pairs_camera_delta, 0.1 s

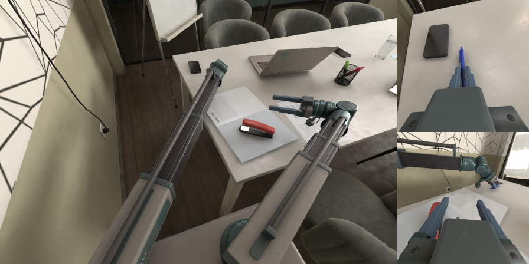R 316 -123 748, -89 -22 40, 43 -69 58, 62. L 70 -344 1073, -12 -19 97, 99 -11 10, 8. Camera 1382, 0 -64 -77

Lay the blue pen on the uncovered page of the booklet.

R: position x=+0 y=+0 z=+0 | L: position x=+20 y=-2 z=-26 rotation rx=+6.0 ry=+1.8 rz=+3.4 grip=-8
